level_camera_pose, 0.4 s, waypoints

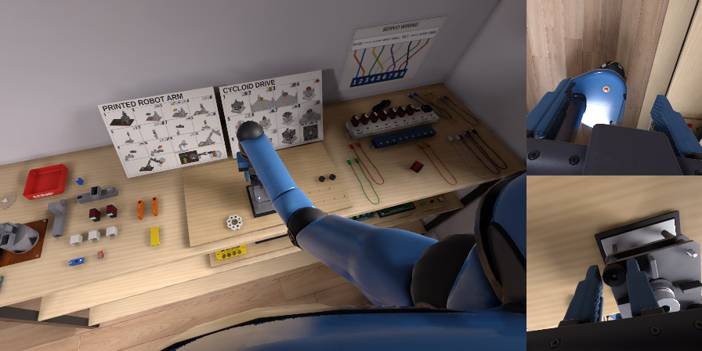R -37 777 503, 0 100 0, 99 0 16, 30. L -548 745 -140, -1 100 0, -18 0 98, 94. Base. Head -15 57. Camera 1758, 0 84 55, 100 0 0
R491694376500600500599500516030 L363686215499600500482500598094 B500500500 E500500

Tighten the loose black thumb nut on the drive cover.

R491694376500600500598500520000 B500499500
